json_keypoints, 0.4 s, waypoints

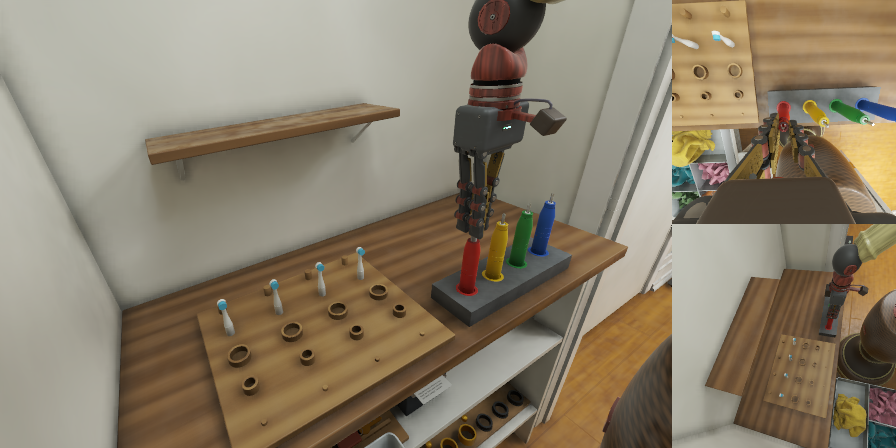R 439 53 175, -1 0 -100, -18 -98 0, 15. Base. Camera 220 510 432, 70 -54 -47, -64 -76 -7
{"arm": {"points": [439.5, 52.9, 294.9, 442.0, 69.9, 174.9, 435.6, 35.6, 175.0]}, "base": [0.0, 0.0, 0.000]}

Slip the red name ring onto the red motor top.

{"arm": {"points": [438.9, 52.3, 283.7, 440.3, 62.1, 163.7, 436.6, 42.4, 163.7]}, "base": [0.0, 0.1, 0.000]}
